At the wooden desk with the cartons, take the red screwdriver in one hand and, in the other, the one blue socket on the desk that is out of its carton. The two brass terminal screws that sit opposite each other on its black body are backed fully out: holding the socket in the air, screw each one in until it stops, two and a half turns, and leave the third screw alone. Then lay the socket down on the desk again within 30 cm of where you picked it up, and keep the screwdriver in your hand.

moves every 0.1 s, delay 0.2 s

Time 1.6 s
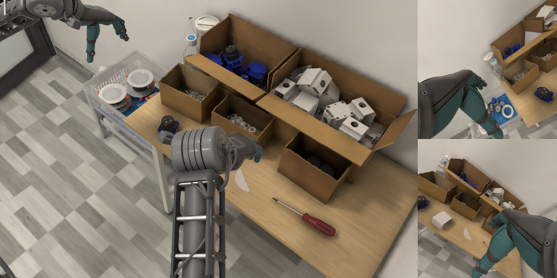C553 R510661349500600500564501577096t515488623i521606624m504606625r487607622e488636242 L432655441500600500436500423096t515512623i521394624m504394625r487393622e335648428

hold
B505500500
B518500500
B533500500
B540500500
B535500500
B519500500
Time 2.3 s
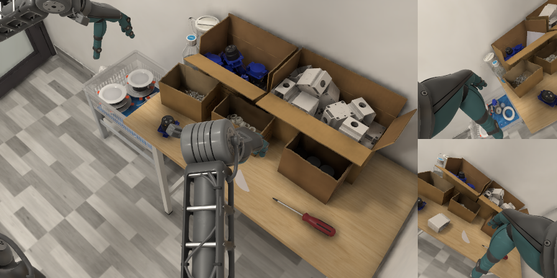C553 R515661355500600499564501577096t515488623i521606624m504606625r487607622e492636247 L437655447500600500436500423096t515512623i521394624m504394625r487393622e339648433

hold
hold
hold
hold
hold
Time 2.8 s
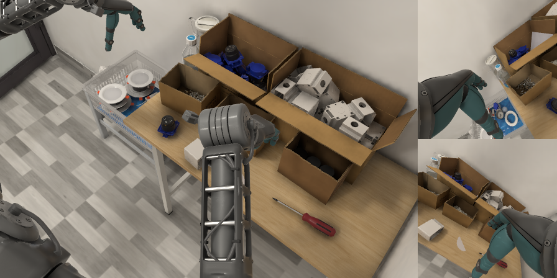C553 R519661360499600499564501577096t515488623i521606624m504606625r487607622e499636254 L442655453500600499436499423096t515512623i521394624m504394625r487393622e346648441

hold
hold
hold
hold
hold
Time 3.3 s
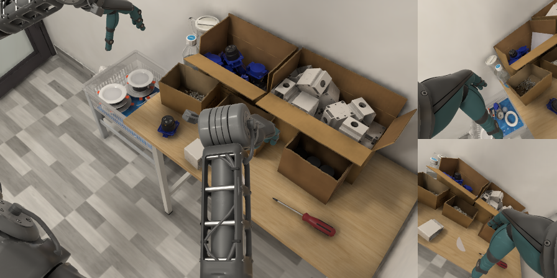C553 R520661361500600499564501577096t515488623i521606624m504606625r487607622e498636254 L442655453500600500436500423096t515512623i521394624m504394625r487393622e345648440

Li501500500r500505501
Lm501500500r500528499
Li502500500m502500500r501560477
Lr502559452
Lr505534448
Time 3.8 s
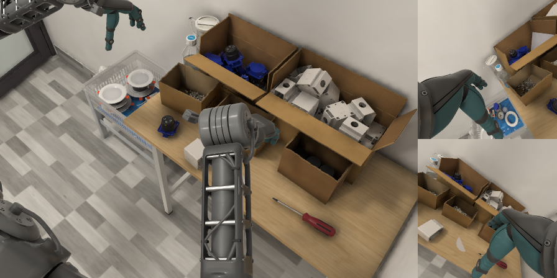C553 R520661361500600500564501577096t515488623i521606624m504606625r487607622e498636254 L442655453500600500436500423096t515512623i522394624m505394625r487412622e345648440

Lr502508467
Lr500501491
Lr500500497
R507504497501500500500t500509501i500491501m500491500r500491500 L504502494500499500500t500491501i501513501m500509500
R523513489503499500500t500512501i500488501m500488500r500488500 L515507479500495500500t500488501i501515501m500512500
